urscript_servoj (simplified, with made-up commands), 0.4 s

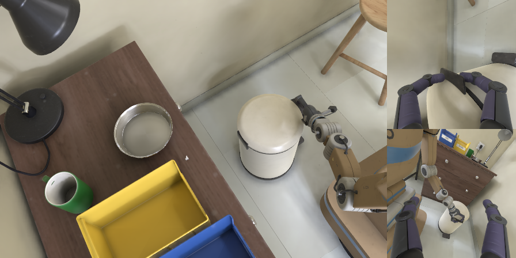R joints 25 62 -19 144 -41 15 132, 277 -94 739, 5 97 -23, 92 5 39, 126, tips 0 -74 146, 0 74 147. L joints 20 6 -34 65 11 -19 27, 530 148 349, 78 -18 -60, -62 -4 -78, 24, tips 0 21 130, 0 -19 130. Torso joints 187. Camera 61 676 1642, 43 -9 -90, -49 -86 -15
right: servoj([0.4307, 1.0834, -0.3249, 2.5205, -0.7152, 0.2654, 2.3044])
right: rq_move(0)
right: set_thumb([0.000, -0.074, 0.146])
right: set_index([0.000, 0.074, 0.147])
left: servoj([0.3517, 0.1018, -0.5945, 1.1341, 0.1883, -0.3280, 0.4700])
left: rq_move(206)
left: set_thumb([0.000, 0.021, 0.130])
left: set_index([0.000, -0.019, 0.130])
set_torso([0.187])

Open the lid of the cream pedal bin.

right: servoj([0.4291, 1.0837, -0.3250, 2.5202, -0.7147, 0.2658, 2.3025])
left: servoj([0.3010, 0.1745, -0.4897, 1.4083, 0.0342, -0.4791, 0.5894])
left: rq_move(252)
left: set_thumb([0.000, 0.011, 0.125])
left: set_index([0.000, -0.003, 0.122])
